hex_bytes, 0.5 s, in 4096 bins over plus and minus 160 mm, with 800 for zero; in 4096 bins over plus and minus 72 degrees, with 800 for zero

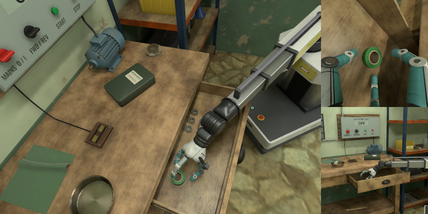R -43 842 262, -56 67 -49, -82 -37 43, 89, tips 0 -53 147, 45 26 146, -45 26 146. Camera 882, -12 81 57, 99 15 0

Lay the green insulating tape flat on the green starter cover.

84C8318808007F27F85FB800800800800800800800800800
